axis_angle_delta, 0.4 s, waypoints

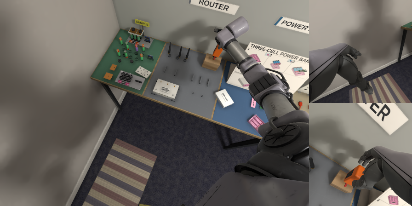R 432 -763 219, 0 0 -100, 46 -89 0, 58, tips 15 11 124, 24 84 125, 5 83 125, -14 84 122, -36 84 109. L 195 293 218, 22 -20 -96, -89 -45 -11, 96, tips 15 12 123, 26 -105 124, 5 -106 125, -16 -106 122, -40 -102 103. Base. Camera 202 -37 909, 27 -24 -93, -66 -75 0

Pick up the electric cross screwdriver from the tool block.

right position: 0.0 0.0 -1.9; rotation: -0.58 -0.11 -0.80 0.8; gripper: 5.7; thumb: 0.0 0.0 0.0; index: 0.0 -0.1 0.0; middle: 0.0 0.1 0.0; ring: 0.0 0.0 0.0; little: 0.0 0.0 0.0
left position: 0.0 0.0 0.0; rotation: -0.19 0.19 0.96 0.3
base: 0.0 0.0 0.0
